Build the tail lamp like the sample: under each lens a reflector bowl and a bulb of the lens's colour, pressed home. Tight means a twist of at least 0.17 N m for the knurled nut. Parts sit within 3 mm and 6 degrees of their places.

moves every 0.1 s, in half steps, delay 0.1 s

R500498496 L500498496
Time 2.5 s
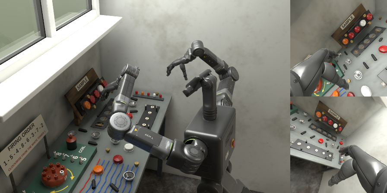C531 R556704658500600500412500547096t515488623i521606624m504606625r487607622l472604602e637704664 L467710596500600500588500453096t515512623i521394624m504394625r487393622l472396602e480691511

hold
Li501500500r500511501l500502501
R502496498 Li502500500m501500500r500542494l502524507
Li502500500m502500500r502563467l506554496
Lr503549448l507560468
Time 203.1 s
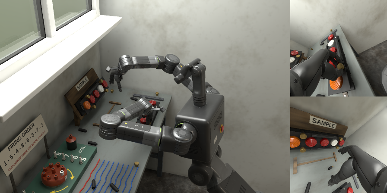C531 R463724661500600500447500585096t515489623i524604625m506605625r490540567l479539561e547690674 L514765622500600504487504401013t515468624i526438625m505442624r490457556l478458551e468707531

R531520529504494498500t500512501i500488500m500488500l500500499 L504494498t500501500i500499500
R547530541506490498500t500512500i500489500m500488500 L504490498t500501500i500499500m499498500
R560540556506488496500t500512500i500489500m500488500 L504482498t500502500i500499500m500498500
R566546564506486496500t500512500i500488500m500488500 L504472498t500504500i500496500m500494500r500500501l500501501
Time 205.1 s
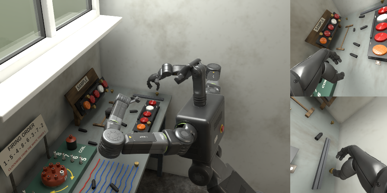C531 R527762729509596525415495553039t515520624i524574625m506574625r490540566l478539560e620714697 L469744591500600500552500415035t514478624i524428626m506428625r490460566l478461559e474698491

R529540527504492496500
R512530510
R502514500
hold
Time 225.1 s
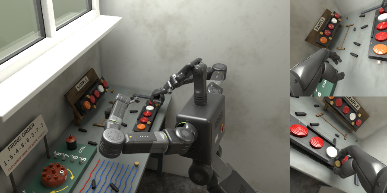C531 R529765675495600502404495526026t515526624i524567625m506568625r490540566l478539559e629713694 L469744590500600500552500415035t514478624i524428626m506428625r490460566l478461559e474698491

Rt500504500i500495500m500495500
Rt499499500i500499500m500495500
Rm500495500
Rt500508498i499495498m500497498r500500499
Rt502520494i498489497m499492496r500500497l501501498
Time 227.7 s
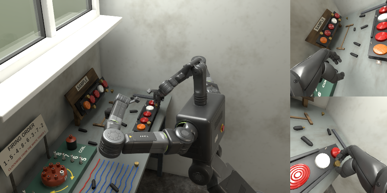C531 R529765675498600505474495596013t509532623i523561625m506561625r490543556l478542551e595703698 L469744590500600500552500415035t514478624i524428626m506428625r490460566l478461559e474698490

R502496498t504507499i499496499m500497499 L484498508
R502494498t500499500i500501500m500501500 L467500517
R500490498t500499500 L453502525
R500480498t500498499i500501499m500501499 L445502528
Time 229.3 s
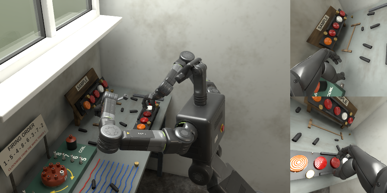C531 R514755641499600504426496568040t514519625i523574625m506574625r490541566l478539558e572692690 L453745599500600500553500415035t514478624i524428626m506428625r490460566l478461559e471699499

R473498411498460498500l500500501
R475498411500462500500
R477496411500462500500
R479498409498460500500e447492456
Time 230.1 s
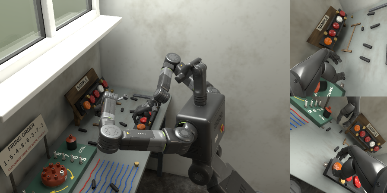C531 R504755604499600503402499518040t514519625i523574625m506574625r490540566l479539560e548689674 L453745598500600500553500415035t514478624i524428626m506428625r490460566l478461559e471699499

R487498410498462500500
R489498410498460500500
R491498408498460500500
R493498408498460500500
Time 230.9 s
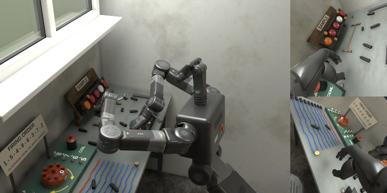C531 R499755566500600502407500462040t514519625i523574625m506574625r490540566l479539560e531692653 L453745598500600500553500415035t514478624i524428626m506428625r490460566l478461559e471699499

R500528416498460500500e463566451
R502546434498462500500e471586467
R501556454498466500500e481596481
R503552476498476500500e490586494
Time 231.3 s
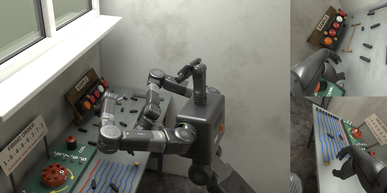C531 R498761550500600501421501439040t514519625i523574625m506574625r490540566l479539560e524704643 L453745598500600500553500415035t514478624i524428626m506428625r490460566l478461559e471699499

R504538492498488502500e498560502
R504516500498496502500e502526506
Re500510502
hold
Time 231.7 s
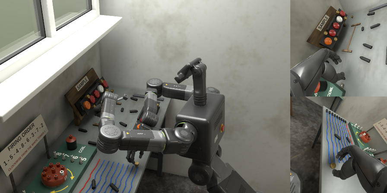C531 R498769546500600500429500430040t514519625i523574625m506574625r490540566l479539560e523716643 L453744598500600500553500415035t514478624i524428626m506428625r490460566l478461559e471698499

hold
hold
hold
R502498502
R500498504 L504498504
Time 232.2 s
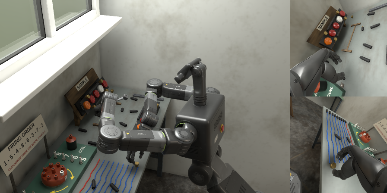C531 R498769546500600500429500430040t514519625i523574625m506574625r490540566l479539560e523717643 L453745598500600500553500415035t514478624i524428626m506428625r490460566l478461559e471699499

hold
hold
hold
R504510500498500504500t501504500i500497500m500497500e502520504
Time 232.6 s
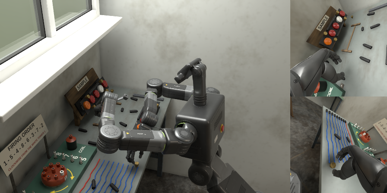C531 R498769547500600500429500430040t514519625i523574625m506574625r490540566l479539560e523717643 L453745599500600500553500415035t514478624i524428626m506428625r490460566l478461559e471699499

R506522500496500506500t501506500i500495500m500495500e506542508
R506532502496500504500t500506500i500495500m500495500e508560508
R504530502t500505500i500495500m500495500e508562504
R502522500498500502500t500505500i500495500m500495500e508552500
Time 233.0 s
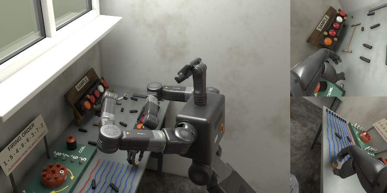C531 R498774547497600497429496430029t515525625i523569625m506569625r490540566l479539560e524724644 L453745599500600500553500415035t514478624i524428626m506428625r490460566l478461559e471698499

R502512500t500505500i500495500m500495500e506536498
Rt500505500i500495500m500495500e504518498 L504496500
Rt500505500i500495500m500495500
Rt500502500i500499500m500499500
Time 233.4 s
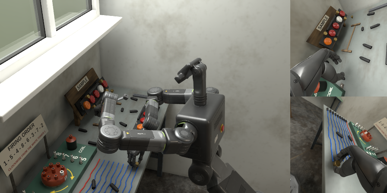C531 R498777547497600497429495430019t515529625i524564626m506563626r490540566l479539560e525732645 L453745599500600500553500415035t514478624i524428626m506428625r490460566l478461559e471699499

Rt500508498i500497499m500498499r500500499l500500499
Rt501513496i499495498m500496498r500500497l500500497
Rt501515495i499493498m500494497l501500497
Rm500493497r500500497
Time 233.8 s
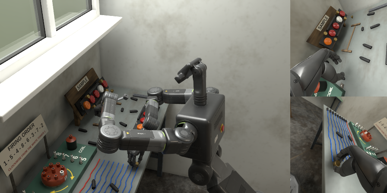C531 R498777547497600497429495430016t515531625i524563626m506563626r490540564l478539558e526732645 L453745599500600500553500415035t514478624i524428626m506428625r490460566l478461559e471698499

Rt501515496i499491498m500492497r500500497l501501498
Rl501500498
Rr500500497l500500498
Rt501515495l500500498
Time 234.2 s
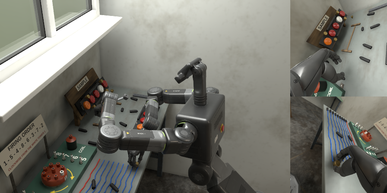C531 R498777547497600497429495430016t515531625i524562626m507562625r490540561l479540555e526732645 L453745599500600500553500415035t514478624i524428626m506428625r490460566l478461559e471698499

R502492500r500501497l500500498
R502480500500502500500
R504456506500510500500i498492497r500501498l500501498
R503430518500520500500
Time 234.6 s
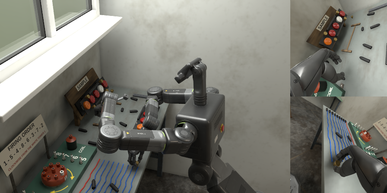C531 R498774547497600497428496431016t515531624i524562626m507562625r490541558l479540553e525731644 L453745599500600500553500415035t514478624i524428626m506428625r490460566l478461559e471698499

R507420542500528500500e499426522
R510426572502534500500t502516495r499501499l500501499e511422544
R511446596502536498500e526446565
R513468612500538498500
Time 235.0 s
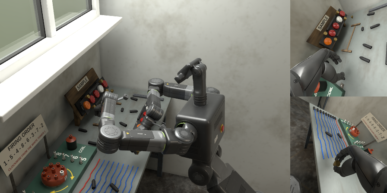C531 R499760557496600498415496447016t515531624i524562625m507562625r490542557l478541551e526719649 L453745599500600500553500415035t514478624i524428626m506428625r490460566l478461559e471699499

R515486618500538500500
R514496620502538500500
R515498618502536498500e560506580
R515498618502538498500e564518576
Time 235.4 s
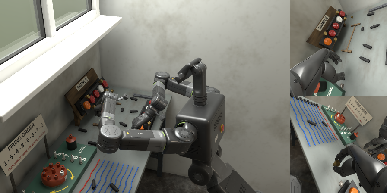C531 R502757581496600499404496471016t516531625i524562625m507562625r490542556l478542551e535715666 L453745599500600500553500415035t514478624i524428626m506428625r490460566l478461559e471699499

R515498616502538500500
R515500618502538500500
R514500620502538500500
R515498616500536500500
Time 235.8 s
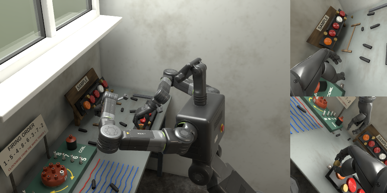C531 R504757605496600500400496498016t516531625i524562625m507562625r490542556l478542551e549717681 L453745599500600500553500415035t514478624i524428626m506428625r490460566l478461559e471699499

R513498618500538500500
R513498618502538500500
R513498618502538500500
R515498616502536500500
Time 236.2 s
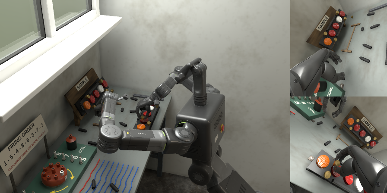C531 R506757630496600502403496524016t516531625i524562625m507562625r490542556l478542551e567718692 L453745599500600500553500415035t514478624i524428626m506428625r490460566l478461559e471699499

R515498618502538500500
R513498616502538500500
R513498616502538502500
R513498614502536502500
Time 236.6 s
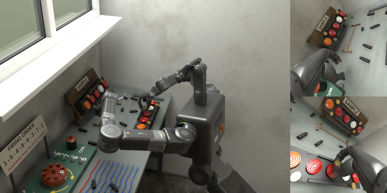C531 R509757654497600503413496549016t516531625i524562625m507562625r490542556l478542551e584718698 L453744599500600500553500415035t514478624i524428626m506428625r490460566l478461559e471699499

R513498612502536502500
R511498602500532500500
R510502576500524500500
R507512540502514500500
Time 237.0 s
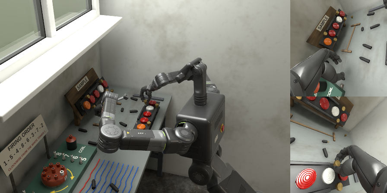C531 R511758676497600503427496568016t516531625i524562625m507562625r490542556l478542551e597718699 L453744599500600500553500415035t514478624i524428626m506428625r490460566l478461559e471699499

R504514512
R500508500
hold
hold
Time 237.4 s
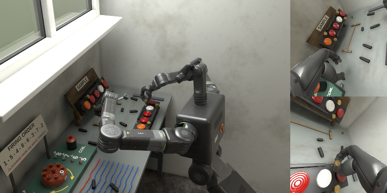C531 R511760680497600504430495571016t516531625i524562625m507562625r490542556l478542551e599719699 L453745599500600500553500415035t514478624i524428626m506428625r490460566l478461559e471699499

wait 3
R500496496
R500496494
hold
hold
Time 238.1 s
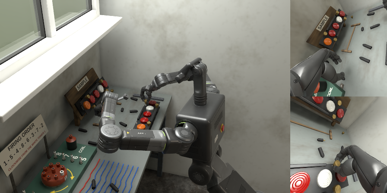C531 R511760679497600504430495571016t516531625i524562625m507562625r490542556l478542551e599719699 L453745599500600500553500415035t514478624i524428626m506428625r490460566l478461559e471699499

hold
R500500500498500500500
R500504502494500498500
R500508502492500496500
R500510502494500496500
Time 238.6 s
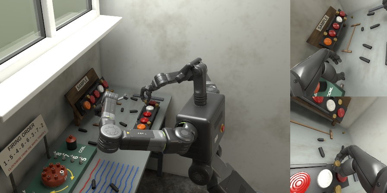C531 R511761679498600502430497571016t516531625i524562625m507562625r490542556l478542551e599719699 L453745599500600500553500415035t514478624i524428626m506428625r490460566l478461559e471699499

R500510500
R502510498
R502510498
R502508498500508500500
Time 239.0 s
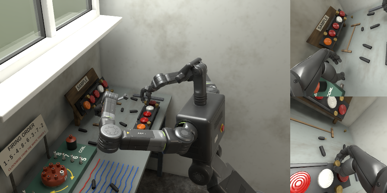C531 R511763680500600500429500571016t516531625i524562625m507562625r490542556l478542551e599720699 L453745599500600500553500415035t514478624i524428626m506428625r490460566l478461559e471699499

R500504498500544500500e458498499
R500500498500582500500
R498500498500604498500e392494485
R500500498500602498500e397474479
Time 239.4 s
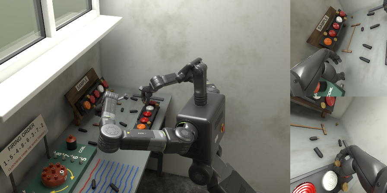C531 R511764680499600500460500592016t515531625i524562625m507562625r490542556l478542551e591720699 L453744599500600500553500415035t514478624i524428626m506428625r490460566l478461559e471699499

R500500498502568498500
hold
R502500500500506500500
hold
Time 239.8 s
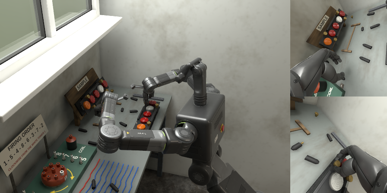C531 R511764680500600501499499600016t515531625i524562625m507562625r490542556l478542551e578717696 L453745599500600500553500415035t514478624i524428626m506428625r490460566l478461559e471699499

hold
R500496484504498500500t501508498i500497499m500497499e490482498
R505494472508496500500t499500500i500499500m500499500e484468496
R523494473508494500500t500498500i499500500m500500499e500466500
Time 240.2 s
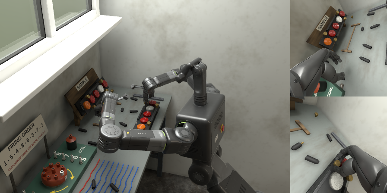C531 R511764679500600503499497600017t515533624i525564626m507565626r490542556l478542551e577716696 L453745599500600500553500415035t514478624i524428626m506428625r490460566l478461559e471699499

R542496485502494500500t500495501i499498499m500498499e526470505
R538496517500494498500t500496500i498495498m500498498e544466509
R513498544498494498500t499495500i498493498m500502500e540472507
R457498539498494500500t499495500
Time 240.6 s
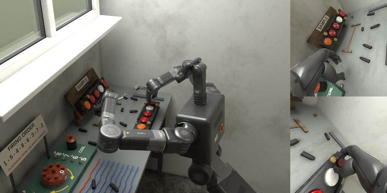C531 R516763680500600505495495600022t515529624i524566625m507565625r490542556l478542551e581709697 L453744599500600500553500415035t514478624i524428626m506428625r490460566l478461559e471698499

R418500510500494500500t500498500i500501500m500502500r500498503l500499501
R429498466r500498506l501498505e431490480
R474498445502496502500t512508500e454478483
R545498459500496502500r500500504e520480505
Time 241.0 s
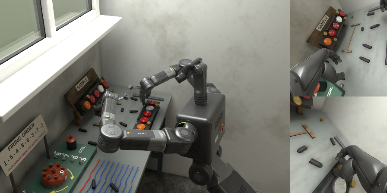C531 R505764679500600504491496600028t513524625i524567625m507567625r490540561l479540554e574707694 L453745599500600500553500415035t514478624i524428626m506428625r490460566l478461559e471699499

R588496493500494502500t501499500l500500503
R579500530500496498500t498494501m498497499r500500502l500500502
R533502549500496498500t498497501m498492498
R459498535500496500500m499498500
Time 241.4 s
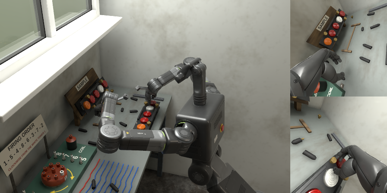C531 R516764680499600505488495599027t516526624i524569625m506568625r490540564l478539557e583704697 L453744599500600500553500415035t514478624i524428626m506428625r490460566l478461559e471699499

R416500502500496498500r500500501l500500501
R431500462500494498500t501501500
R478498445500496502500t512508500m500501500r500500501
R549498463500496502500t504505499l501500501
